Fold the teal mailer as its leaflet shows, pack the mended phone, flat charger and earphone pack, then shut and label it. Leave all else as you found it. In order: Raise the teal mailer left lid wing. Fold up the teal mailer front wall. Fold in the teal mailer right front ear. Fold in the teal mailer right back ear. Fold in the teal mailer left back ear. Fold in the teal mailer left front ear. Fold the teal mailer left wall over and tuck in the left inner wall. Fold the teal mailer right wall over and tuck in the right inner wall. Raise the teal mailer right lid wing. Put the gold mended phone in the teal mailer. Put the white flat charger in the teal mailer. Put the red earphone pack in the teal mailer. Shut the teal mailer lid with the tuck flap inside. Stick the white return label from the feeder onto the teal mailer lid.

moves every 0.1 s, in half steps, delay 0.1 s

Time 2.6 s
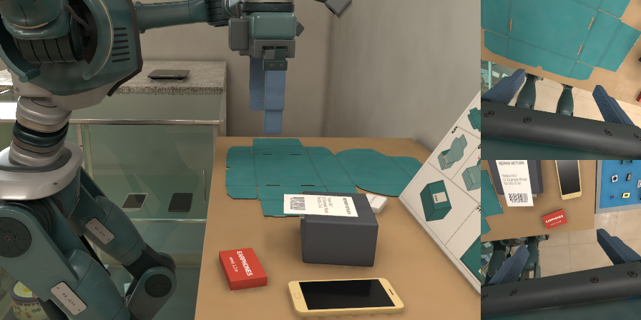C519 R506537392499600500510500400110e434473370 L511549498500600499510499400110e487504569

hold
hold
hold
hold
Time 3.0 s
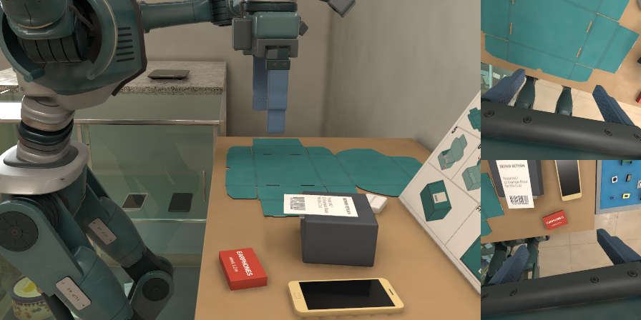C519 R506537392500600500509500400110e435473372 L511548498500600499509499400110e490504570

hold
hold
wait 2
R497500497500502500500
R494500493502504499500
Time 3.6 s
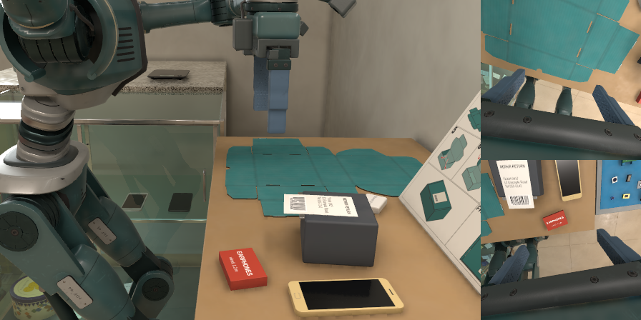C519 R506537392499600500509500400110e435473372 L512548498500600499509499400110e490504570

R492500492504506499500
R491500490504508499500e484518488
R489502489504508499500e482522486
R487504489506508498500e479524485
